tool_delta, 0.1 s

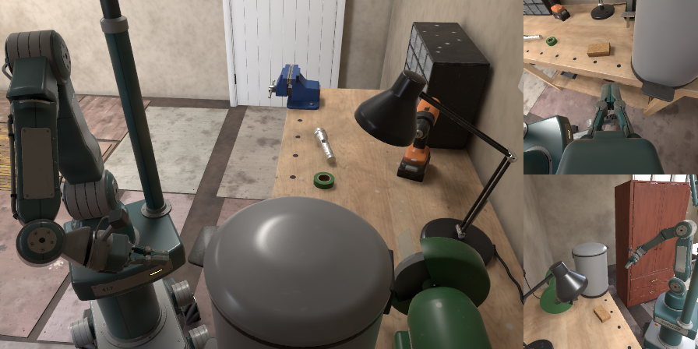R -196 572 521, 87 44 23, 21 11 -97, 0. Base. Camera 1660, -1 60 80, 100 2 0

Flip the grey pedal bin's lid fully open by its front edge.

R530523482486492502500 B500500500
